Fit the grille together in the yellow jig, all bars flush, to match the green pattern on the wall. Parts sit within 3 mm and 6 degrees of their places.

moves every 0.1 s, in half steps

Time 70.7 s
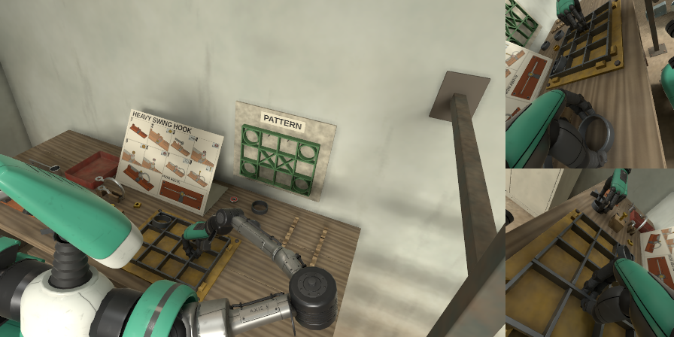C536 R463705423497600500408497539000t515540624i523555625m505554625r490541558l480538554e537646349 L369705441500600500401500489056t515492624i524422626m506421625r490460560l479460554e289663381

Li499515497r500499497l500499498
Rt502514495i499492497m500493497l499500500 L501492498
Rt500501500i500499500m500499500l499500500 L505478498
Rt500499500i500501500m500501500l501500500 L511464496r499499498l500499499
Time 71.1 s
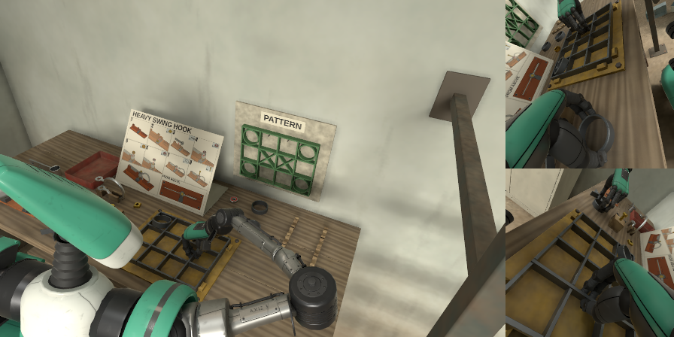C536 R463705423497600500408497539001t515539624i523555626m505555626r490540558l479538554e537646349 L370702441500600500401500489056t515491624i524422625m506420625r490459558l479459552e289663382

R501496498t500499500i499502500m500502500l501500500 L519460493502502501500
R504484502t500499499i499502499m500502499 L528460487502504501500
R507458508t500498500i500502500m500502500 L542462482504506500500t503470495r500498499l500499499
R521442525503504499500t500492500i500507500m500507500r500500502l500500502 L552466478504508500500
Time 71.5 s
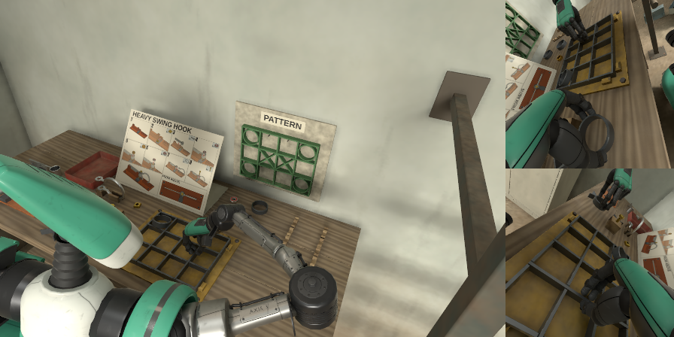C536 R464702423496600500408497539005t515537624i523558625m505558625r490540558l479538554e537645348 L375695439500600501400500492056t515491624i524422625m506420625r490458556l478458551e290661385

R542444551503512499500t500487500i501512500m500513500r500500504 L560474475504510500500
R564460576504518497500t500483500i501516500m501517500r500499504l500501504 L566478473506512501500
R576476593505522498500t500481500i501518500m501518500e493494523 L567482474506512501500
R580488597508526497500t500481500i500518500m501518500r500500502l500501503e490496531 L570484473506512501500e524472549
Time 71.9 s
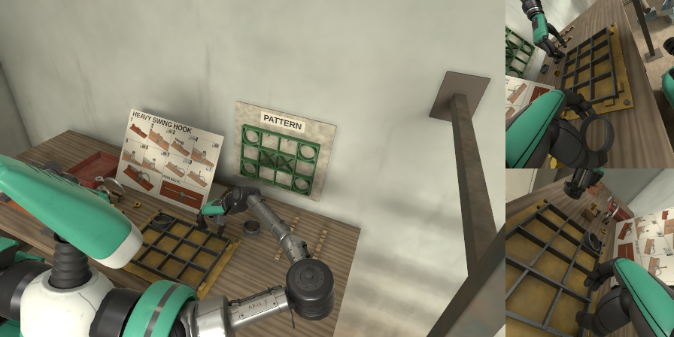C536 R477693440498600503414496550046t515517624i524578626m506578625r491540563l479539558e536642351 L390690434499600506400499500056t516491624i524422625m506420625r490457556l478458551e294657394

R583494601508528497500t500481500i500518500m500518500r500500502e490498535 L570488473506512501500e529466547
R583494601508530497500t500485500i500514500m500514500 L569488471506512501500e534464549
R583494601508530497500r500500502 L566492472504510500500e533470547
R583496601509530495500 L563494474504510500500e536474546
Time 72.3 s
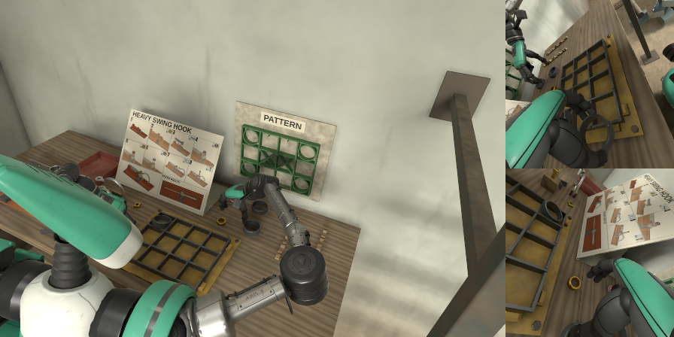C536 R492692457500600507424495565079t515500624i524594626m506594625r491540565l479539559e533642359 L402689429498600510400498507056t516491624i524422625m506420625r490457556l478458551e300651404

R583498601509528495500 L559498477504508500500e538474542
R578502596508526497500 L552504478504508500500e532476535
R571510589506522496500 L542510482
R557520576506518496500 L530516488503504499500
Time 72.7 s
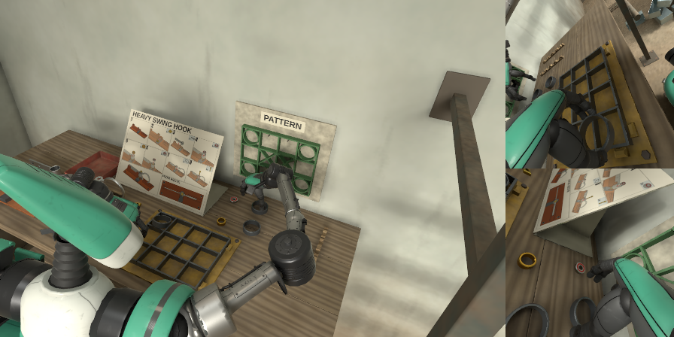C536 R510692479504599511437494578081t515499624i524594626m506595625r491540565l479539559e528642371 L414690425499599513401497513056t516491624i524421625m506420625r490457556l478458551e308646411

R539536554504512497500 L520524490
R522536533 L514520493501502498500
R510522516503502499500 L506510496
R503506504
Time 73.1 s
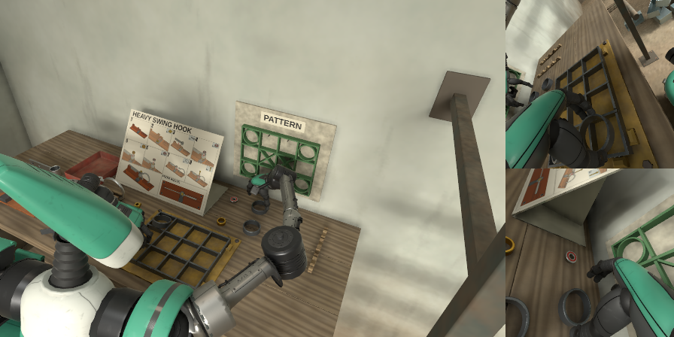C536 R514698485505599513440493580081t515499624i524594626m506595625r491540565l479539559e524646378 L416693424499599513401497514056t516491624i524421625m506420625r490457556l478458551e310646414

hold
hold
R504512497t500503500i500499500m500498500 L500508500502500501500
R506526496t500505500i500496500m500495500 L500516500505500503500
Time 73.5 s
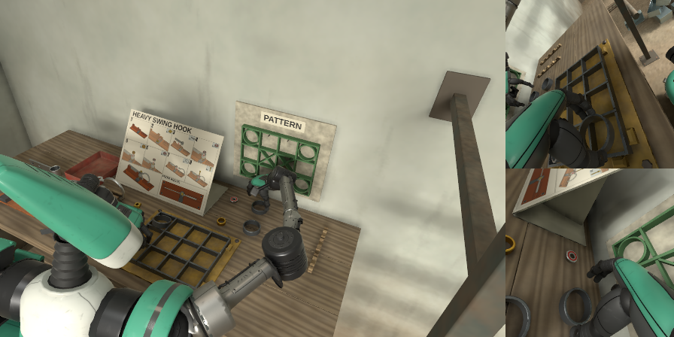C536 R514699484506599513441493580079t515500624i524594626m506594625r491540565l479539559e525646377 L416694424499599514401497514056t516491624i524421625m506420625r490457556l478458551e310646414

R507536499t500506500 L498516499
R505534504t500505500i500496500m500495500 L501512498
R502528505t500505500i500496500m500495500 L504508497
R500518504t500505500i500496500m500495500 L506504496
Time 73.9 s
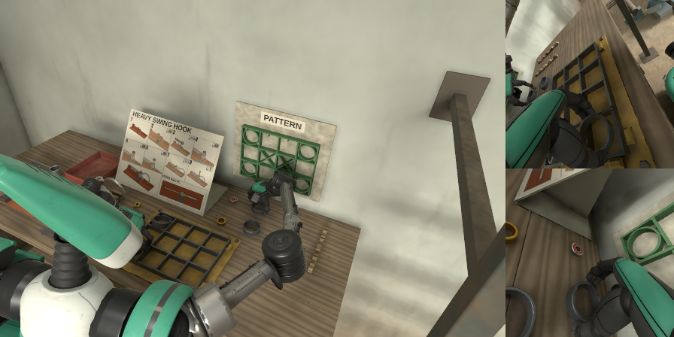C536 R515706485506599513440493580068t515506624i524589626m506588625r491540565l479539559e525649378 L416697424498599515401496514056t516491624i524421625m506420625r490457556l478458551e311647414

R499510502t500505500i500496500m500495500 L502502496499500497500
R500504500t500505500i500496500m500495500 L498502499498500495500
Rt500499500i500496500m500495500 L494504499497500492500
Ri500495500m501500500 L493504497497500492500
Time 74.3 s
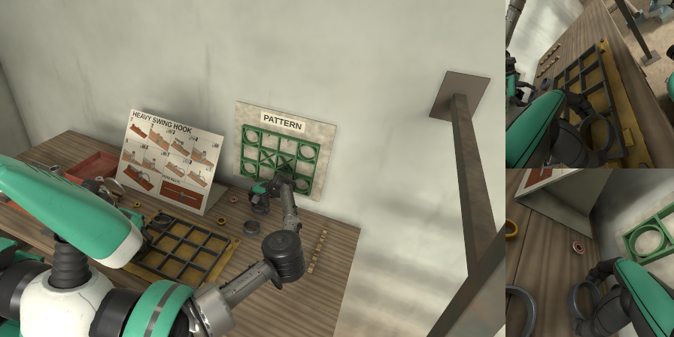C536 R515707485506599513440493580060t515508624i524583626m506583626r491540565l479539559e524650378 L416698424502599514401500514056t516491624i524422625m506420625r490457556l478458551e309648414

Ri500496500 L494502495496500494500
Ri500495500m500501500 L497502496
Rt500507500i500498500m499497500 L499502497495502502500
Rt501518499i499494499m499491498r499501498l500501498 L502504501489502506500
